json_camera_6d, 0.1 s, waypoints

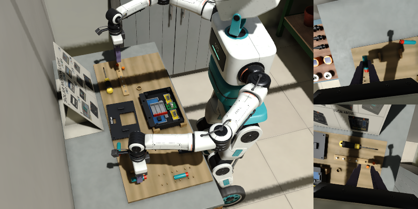R -206 -250 1947, -1 65 76, -28 -73 62, 37. L -74 303 1538, -1 65 76, -24 -74 63, 17. Base. Camera 2312, 0 -65 -76
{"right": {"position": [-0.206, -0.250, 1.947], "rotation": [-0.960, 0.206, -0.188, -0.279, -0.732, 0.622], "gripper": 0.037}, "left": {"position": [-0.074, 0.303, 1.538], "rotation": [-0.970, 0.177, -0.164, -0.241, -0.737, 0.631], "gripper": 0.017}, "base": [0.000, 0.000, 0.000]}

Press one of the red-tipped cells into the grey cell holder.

{"right": {"position": [-0.205, -0.250, 1.947], "rotation": [-0.963, 0.193, -0.189, -0.270, -0.733, 0.624], "gripper": 0.037}, "left": {"position": [-0.054, 0.214, 1.587], "rotation": [-0.991, -0.105, 0.086, 0.136, -0.753, 0.644], "gripper": 0.000}, "base": [0.000, 0.000, 0.000]}
